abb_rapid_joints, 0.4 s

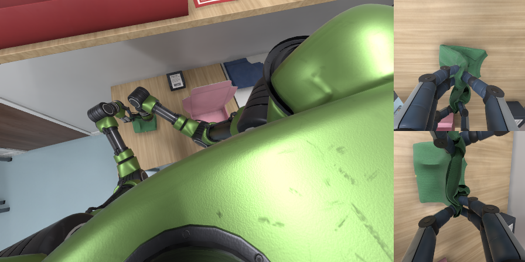R joints -28 14 94 15 -112 48, 539 19 923, 47 -1 -88, 84 -30 45, 0, tips 0 -6 146, 12 6 147, -12 5 147. L joints -6 11 98 18 -72 164, 578 119 927, -4 -11 -99, 91 -41 1, 1, tips 0 11 146, 12 -8 148, -12 -6 147. Torso joints 693. Base. Camera 77 -29 1670, 26 -18 -95, -56 -83 0
T_ROB_R: MoveAbsJ [-28.2,14.5,93.9,15.3,-112.0,48.4], vmax, fine, tool0;
T_ROB_R: g_MoveTo 0.0;
T_ROB_R: Set_thumb [0.0,-6.0,146.1];
T_ROB_R: Set_index [11.5,6.4,147.2];
T_ROB_R: Set_middle [-11.5,4.5,147.4];
T_ROB_L: MoveAbsJ [-6.3,10.5,98.5,17.7,-71.6,164.4], vmax, fine, tool0;
T_ROB_L: g_MoveTo 0.6;
T_ROB_L: Set_thumb [0.0,11.1,145.9];
T_ROB_L: Set_index [11.5,-7.6,147.5];
T_ROB_L: Set_middle [-11.5,-5.7,147.1];
Set_torso [693.4];
Set_base [0.0,0.0,0.0];

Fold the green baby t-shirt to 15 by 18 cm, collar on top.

T_ROB_R: MoveAbsJ [-34.2,9.4,102.1,11.5,-111.3,53.1], vmax, fine, tool0;
T_ROB_R: Set_thumb [0.0,20.7,129.4];
T_ROB_R: Set_index [11.5,-14.9,135.8];
T_ROB_R: Set_middle [-11.5,-17.5,135.4];
T_ROB_L: MoveAbsJ [-4.7,4.7,107.9,18.3,-75.7,164.2], vmax, fine, tool0;
T_ROB_L: g_MoveTo 0.0;
T_ROB_L: Set_thumb [0.0,-16.0,130.5];
T_ROB_L: Set_index [11.5,14.9,135.8];
T_ROB_L: Set_middle [-11.5,15.0,135.7];
